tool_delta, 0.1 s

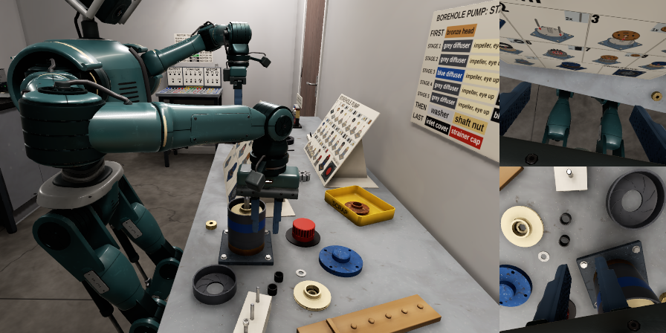R 36 328 512, -1 100 0, -100 -1 8, 28. L -33 176 951, 0 100 0, 1 0 -100, 110. Base. Camera 457, 1 37 93, 100 -1 0

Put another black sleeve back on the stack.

R527487535501501516500 L500500500 B500500500
